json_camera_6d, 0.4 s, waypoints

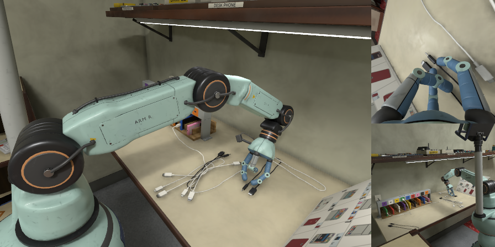R 221 194 730, -43 90 -4, 52 29 80, 27, tips 0 29 102, 15 9 147, -15 9 147. Base. Camera 536, 1 -89 -46
{"arm": {"position": [0.221, 0.194, 0.730], "rotation": [-0.735, -0.326, 0.594, 0.522, 0.286, 0.803], "gripper": 0.027, "thumb": [0.000, 0.029, 0.102], "index": [0.015, 0.009, 0.147], "middle": [-0.015, 0.009, 0.147]}, "base": [0.000, 0.000, 0.000]}

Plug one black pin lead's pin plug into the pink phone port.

{"arm": {"position": [0.220, 0.208, 0.735], "rotation": [-0.738, -0.325, 0.592, 0.521, 0.284, 0.805], "gripper": 0.026, "thumb": [0.000, 0.029, 0.102], "index": [0.015, 0.008, 0.147], "middle": [-0.015, 0.009, 0.147]}, "base": [0.001, 0.000, 0.000]}
